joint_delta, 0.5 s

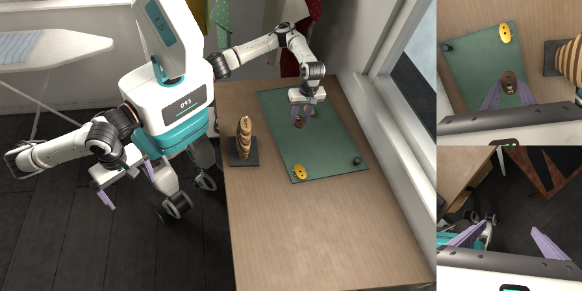R joints 153 66 -113 108 -55 115 -135, 320 -339 1092, 0 0 -100, 0 -100 0, 128. L joints 127 66 -112 104 -74 99 0, 421 360 962, 1 1 -100, -59 -81 -1, 41. Torso joints 264. Base. Camera 807 -398 1866, -46 38 -80, 66 75 -2

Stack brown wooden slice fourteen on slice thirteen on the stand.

R500501500501499499500500 L561419560611630512674487 B500500500
